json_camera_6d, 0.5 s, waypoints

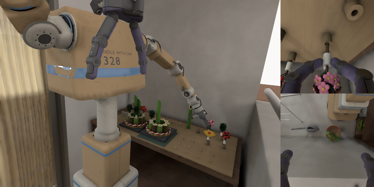R -35 -49 307, -5 97 23, 59 -16 80, 126, tips 0 -74 146, 0 74 147. L 508 251 1115, 52 85 3, 29 -21 93, 11, tips 0 14 146, 0 -14 146. Base. Camera 560, 5 -97 -23
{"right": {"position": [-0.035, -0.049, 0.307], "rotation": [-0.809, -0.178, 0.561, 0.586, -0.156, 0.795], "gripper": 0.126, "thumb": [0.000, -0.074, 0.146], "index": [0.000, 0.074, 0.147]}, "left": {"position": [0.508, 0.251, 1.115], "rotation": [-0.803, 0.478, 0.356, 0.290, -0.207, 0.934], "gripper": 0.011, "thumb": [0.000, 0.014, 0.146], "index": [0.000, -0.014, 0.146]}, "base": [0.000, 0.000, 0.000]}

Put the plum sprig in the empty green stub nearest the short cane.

{"right": {"position": [-0.036, -0.049, 0.307], "rotation": [-0.809, -0.177, 0.560, 0.585, -0.158, 0.795], "gripper": 0.126, "thumb": [0.000, -0.074, 0.146], "index": [0.000, 0.074, 0.147]}, "left": {"position": [0.468, 0.210, 1.109], "rotation": [-0.741, 0.446, 0.502, 0.477, -0.175, 0.861], "gripper": 0.000, "thumb": [0.000, 0.006, 0.143], "index": [0.000, -0.002, 0.142]}, "base": [0.000, 0.000, 0.000]}
